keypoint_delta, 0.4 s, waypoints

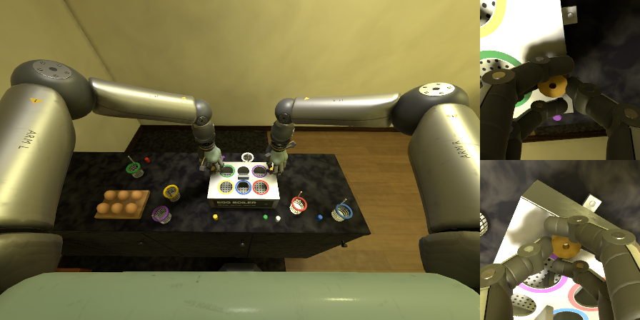R 148 600 421, 1 100 1, 55 0 -83, 20, tips 0 -14 143, 23 -4 139, 0 24 148, -23 -2 139. L -124 601 422, 1 100 0, -97 1 22, 19, tips 0 12 143, 23 2 139, 0 -24 148, -23 2 140. Base. Head 0 52. Camera 1612, 0 79 62, 100 0 0

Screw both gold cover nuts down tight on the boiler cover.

R502500496529500488473499506t500528484i500500500m500470488r500500500 L504500496524500511472500486t500473484i500500500m500531488r500500500 E500500
